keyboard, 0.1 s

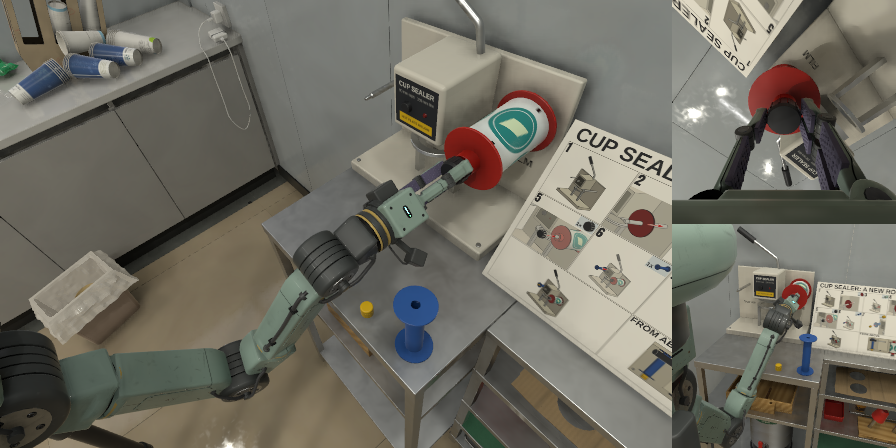R 122 431 453, 79 0 61, -42 73 54, 42. Base. Camera 1446, -10 75 65, 99 13 0

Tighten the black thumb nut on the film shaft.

> s1 i9 j7 x6
